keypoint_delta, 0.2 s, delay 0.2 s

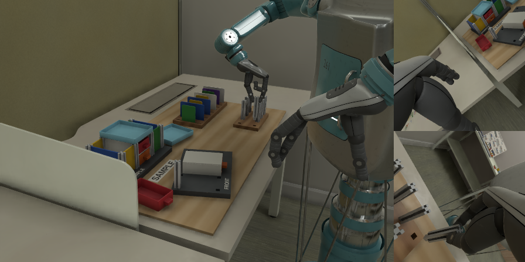R 213 402 1198, 2 96 -27, 98 -8 -20, 1, tips 16 35 124, 16 58 125, 7 44 64. L 183 256 469, 0 100 0, 91 0 -40, 96, tips 15 12 123, 21 -106 124, 4 -106 125. Base. Camera 1278, 1 40 92, 100 -2 0

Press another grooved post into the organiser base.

R470466420506499499497500501t503524490i505476489m500501498 L500500500 B500500500
